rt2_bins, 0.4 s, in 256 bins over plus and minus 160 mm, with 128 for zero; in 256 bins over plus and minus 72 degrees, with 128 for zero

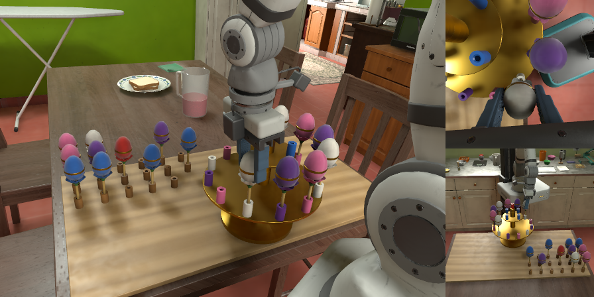R 344 -117 224, -4 -12 -99, -94 34 0, 40. Base. Camera 77 297 535, 55 -68 -49, -75 -66 7

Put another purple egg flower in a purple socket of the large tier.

0 128 128 127 128 128 128 134 128 128 128
